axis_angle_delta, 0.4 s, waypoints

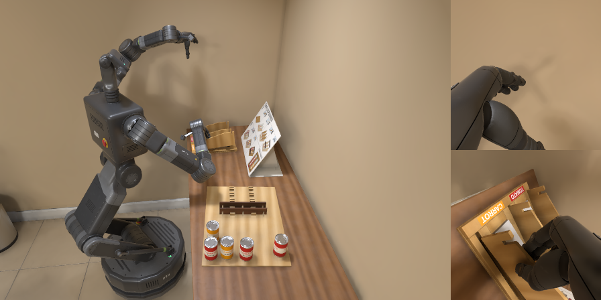R 480 -65 857, 41 -17 -90, 35 94 -2, 0, tips 15 39 123, 21 55 126, 5 52 126, -12 50 120, -27 49 109. L 548 110 1367, 45 21 -87, -79 -36 -50, 96, tips 15 12 123, 21 -106 124, 4 -106 125, -13 -107 122, -28 -104 102. Base. Camera -477 -1281 1843, 56 61 -56, 74 -68 1

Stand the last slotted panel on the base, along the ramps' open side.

right position: -0.1 0.1 -0.6; rotation: -0.81 -0.59 -0.07 0.1; gripper: 0.0; thumb: 0.0 3.1 -1.6; index: -0.1 -1.9 -0.9; middle: 0.0 -0.8 -0.4; ring: 0.1 -0.4 -0.2; little: 0.1 0.1 0.0
left position: 0.0 0.0 0.0; rotation: 0.01 0.65 -0.76 0.7
base: 0.0 0.0 0.0
